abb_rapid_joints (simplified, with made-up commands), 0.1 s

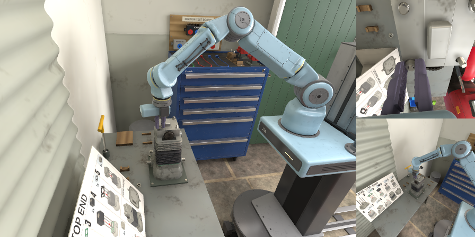R joints 21 53 33 82 165 -64 120, 662 -18 254, 0 0 -100, -99 -16 0, 12. Torso joints 574. Camera 745 663 691, -18 -84 -51, -98 18 5
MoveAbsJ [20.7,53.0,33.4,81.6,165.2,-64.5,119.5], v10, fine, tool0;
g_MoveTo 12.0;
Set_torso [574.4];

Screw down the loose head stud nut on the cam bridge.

MoveAbsJ [20.2,52.9,33.2,81.6,165.3,-64.4,143.5], v30, fine, tool0;
g_MoveTo 0.0;
